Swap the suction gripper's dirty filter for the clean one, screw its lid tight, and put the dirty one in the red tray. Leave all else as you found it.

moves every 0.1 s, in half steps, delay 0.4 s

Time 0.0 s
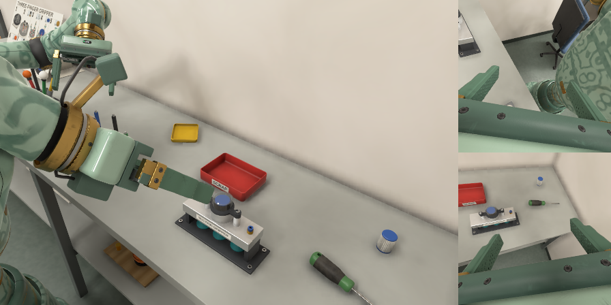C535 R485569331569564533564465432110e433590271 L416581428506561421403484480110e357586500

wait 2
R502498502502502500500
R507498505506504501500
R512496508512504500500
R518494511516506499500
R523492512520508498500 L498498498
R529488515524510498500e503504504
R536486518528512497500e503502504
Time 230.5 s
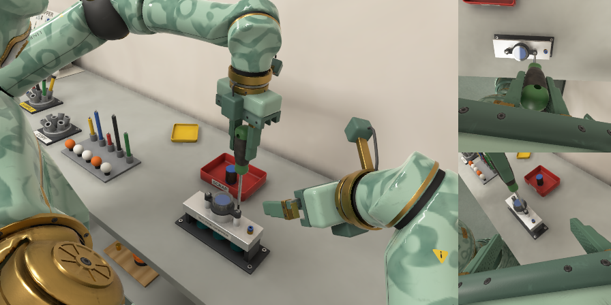C535 R529588349471566569592500538110e525583248 L507585375499600500567500426031e443534410

L500498498500474500500
L500500498500456498500
L500508498500468498500
L498516500500496500500
L496512501500540500500
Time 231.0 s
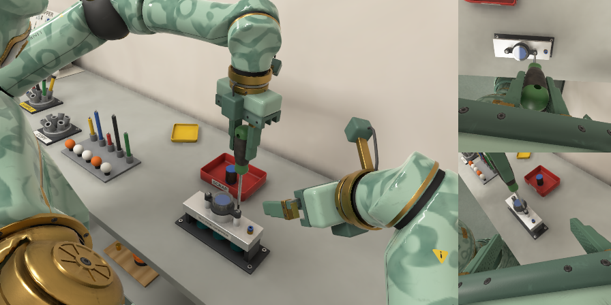C535 R529588349471566569592500538110e525583248 L507585375499600500570500429031e443534410

L496506501500578500500
L498506502500598502500
L498506502500602502500
L498506502500602500500
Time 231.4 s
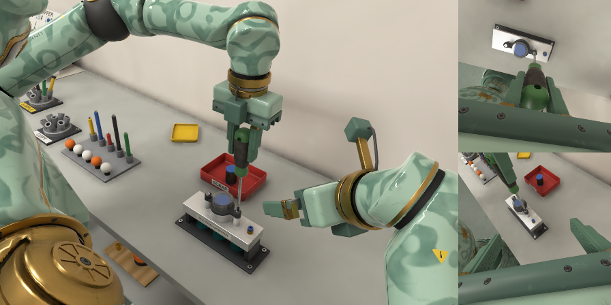C535 R529588349471566569592500538110e525583248 L507586375500600500579500438032e443535411

L498506502500600500500
L498506502500600500500
L500506502500602500500
L501506504500604500500
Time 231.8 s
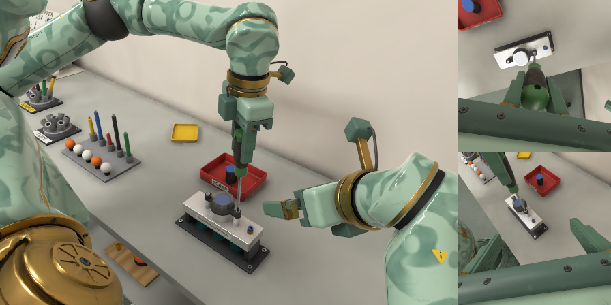C535 R529588349471566569592500538110e525583248 L507586375500600500520500402031e443534411

L500506502500604500500
L502506502500606500500
L502506502500598500500
L502506500500564500500
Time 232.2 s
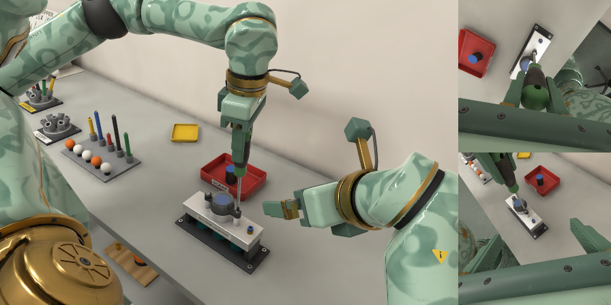C535 R529588349471566569592500538110e525583248 L507586376500600500449500414031e443534411

hold
hold
hold
L500502498500490500500
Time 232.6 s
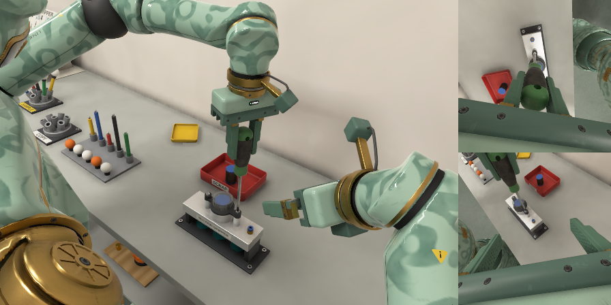C535 R529588349471566569592500538110e525583248 L507586376500600500405500468032e443534411

L498498498500476500500
L498492498500482500500
L498484500500490500500
L496476501500482500500
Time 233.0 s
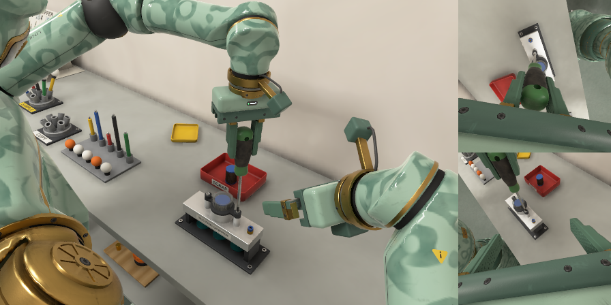C535 R529588349471566569592500538110e525583248 L507586376500600500405500469031e443534411

L492472503500470500500
L480474514500464500500
L464476525500462500500
L446484540500460500500
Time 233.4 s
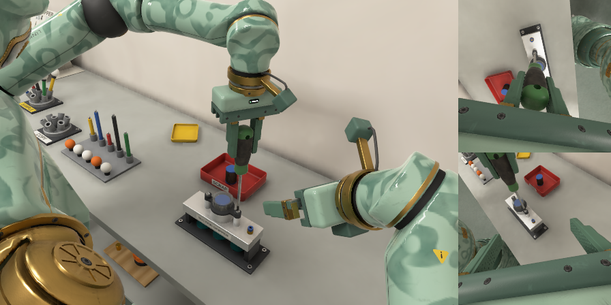C535 R529588349471566569592500538110e525583248 L507584376500600500410500456031e442532410

L437494548500460500500e453494565
L443506543500462500500
L453512533500462502500
L473516517500462502500
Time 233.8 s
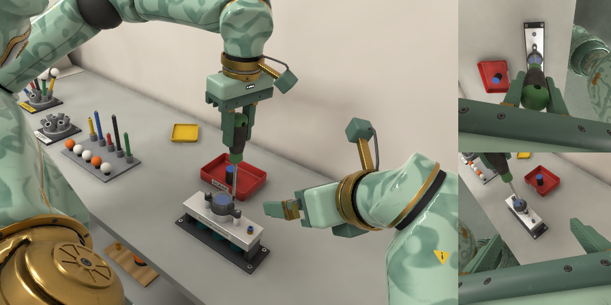C535 R529588349471566570592500538110e525583248 L500579382500600500428500431031e436528417

L487516506500458502500
L496510501500438500500
L498504498500414500500
L499502496500404500500
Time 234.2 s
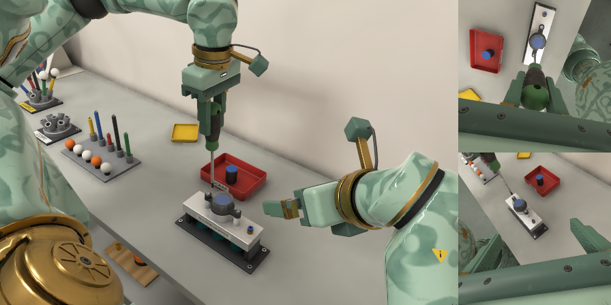C535 R529588349471566569592500538110e525583248 L491581389500600500448501415031e428529427

L499500494500402500500
L499500494500400500500
L501502496500400500500
L502502498500402500500
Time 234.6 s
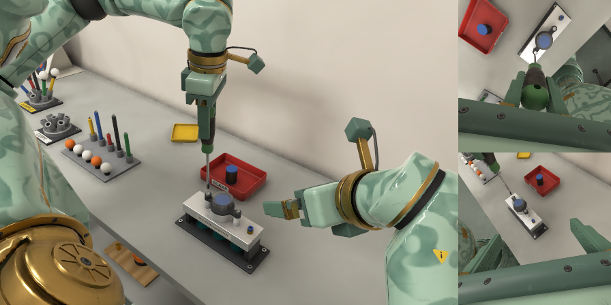C535 R529588349471566569592500538110e525583248 L490583389500600500507500400031e428530428

L502500498500402500500
L502500498500400500500
L502500498500400500500
L502500500500400500500
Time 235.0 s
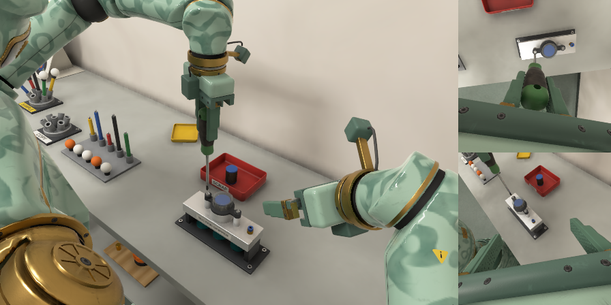C535 R529588349471566569592500538110e525583248 L490583388500600500566500425031e429531428

L502502500500408500500
L502500500500442500500
hold
hold
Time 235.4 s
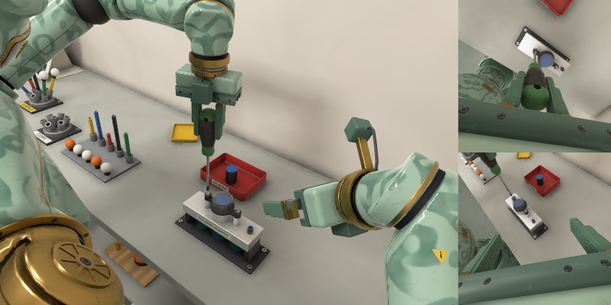C535 R529588349471566569592500538110e525583248 L491583388500600500600500490031e430532428

L498500500500500500500
hold
L498502500500498500500
L500512500500494500500
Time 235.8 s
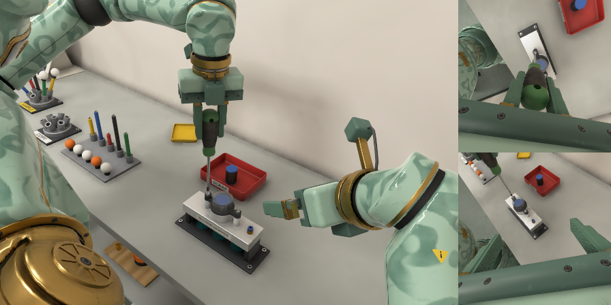C535 R529588349471566569592500538110e525583248 L491584388500600500597500525031e430533428

L500522500500498500500
L498518500500540500500
L496510499500584500500
L494510499500606500500
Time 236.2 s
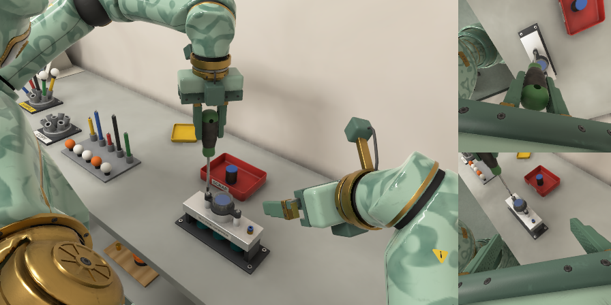C535 R529588349471566569592500538110e525583248 L491585388500600500596500527031e430533428

L496510501500610502500
L496508503500612502500
L496508503500612500500
L494508503500612500500
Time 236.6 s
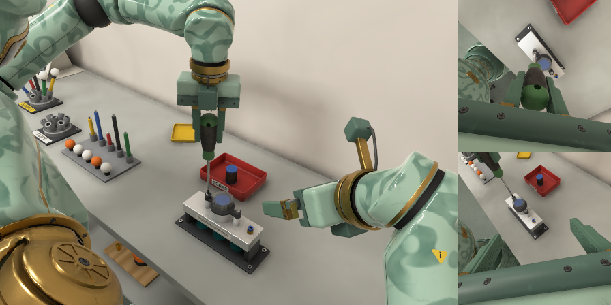C535 R529588349471566569592500538110e525583248 L491586388500600500595500468031e430533429

L496508503500612500500
L498508502500610502500
L498508502500610502500
L499508504500612500500
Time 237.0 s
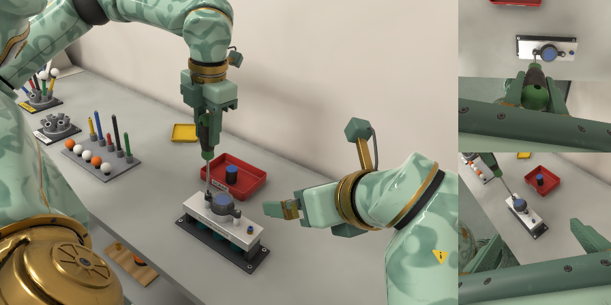C535 R529588349471566569592500538110e525583248 L490586388500600500550500413031e429532429

L499508504498614500500
L500508502500614500500
L502508502500612500500
L502508500500614502500
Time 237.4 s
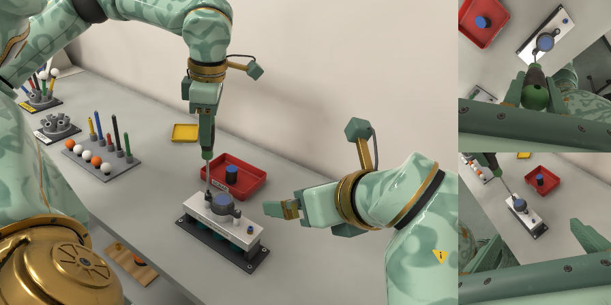C535 R529588349471566569592500538110e525583248 L490586389500600500471501404031e429532429

L502508500500606500500
L500508500498568500500
hold
L500508500498510502500
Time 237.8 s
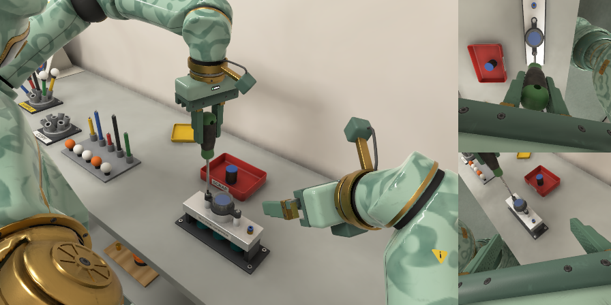C535 R529588349471566569592500538110e525583248 L491586389500600501407501464031e429531428

hold
hold
L498504498500490500500
L498500498500476500500
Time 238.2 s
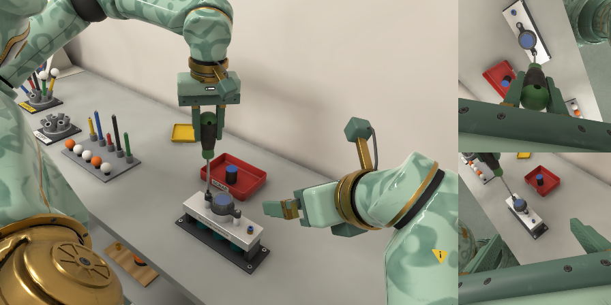C535 R529588349471566569592500538110e525583248 L491586390500600500402500482031e429531428

L498494498500480500500
L498488498500486500500
L496488499500458500500
L496494499500420500500
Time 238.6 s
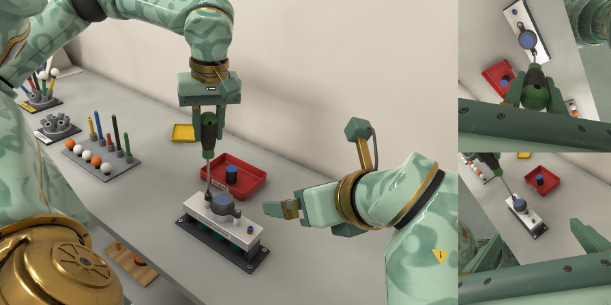C535 R529588349471566569592500538110e525583248 L491586390500600500403500474031e429531428

L498498498500402500500
L497498496500400500500
L497498496500398500500
L497498496500398500500
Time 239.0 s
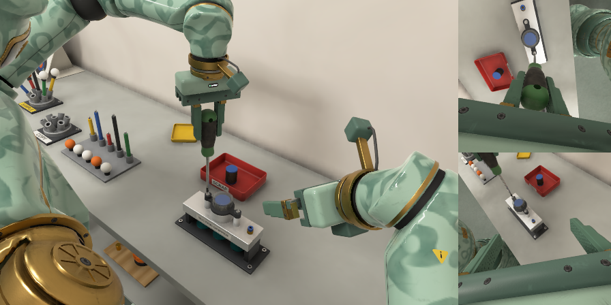C535 R529588349471566569592500538110e525583248 L490585389500600500418500443031e428530428

L497498496500398500500
L499498496500400500500
L499498496502400500500
L501498496502398500500
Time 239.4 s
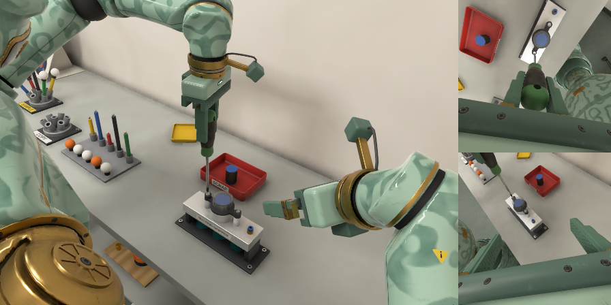C535 R529588349471566569592500538110e525583248 L490584389500600500489500401031e428530428

L501498496500398500500
L502498498500398500500
L502498498500398500500
L502498498500398500500
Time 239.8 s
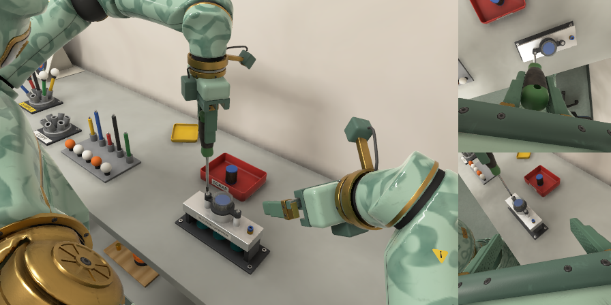C535 R529588349471566569592500538110e525583248 L490584388500600500553500415031e429531428

L502498498500398500500e505510503
L502496500500406500500
L502486500500442500500
R500500502502500500465 L502478500500478500500
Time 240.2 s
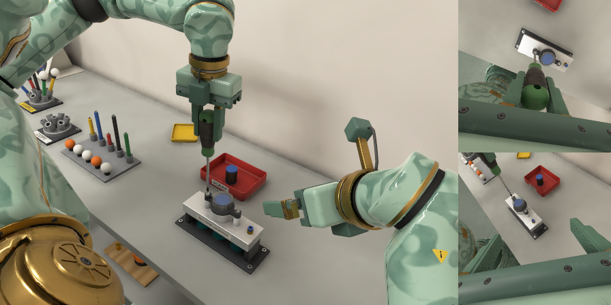C535 R529588349471566569592500538110e525583248 L491584387500600500599500485032e430531427

R503498508506498501500 L508472501497494496500
R507496517511496502500 L517472503493496495500
R511494527517494503500 L529478505488494492500
R516492534523494504500 L542486507483492487500
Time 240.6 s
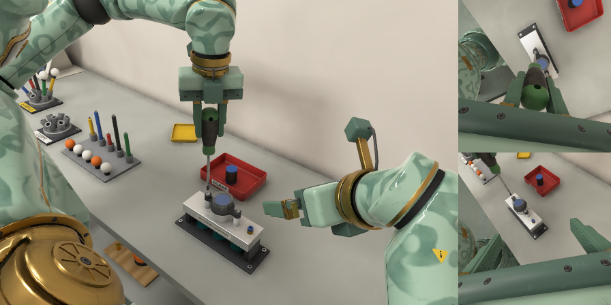C535 R529588349471565570592500538084e525583248 L492581387500600499598500521031e430531427

R520490541528492507500 L554494509479490483500
R520488545530492507500 L563502509474488482500
R523486549532490507500 L567506510472486481500
R523486547534490506500 L567506512474486478500
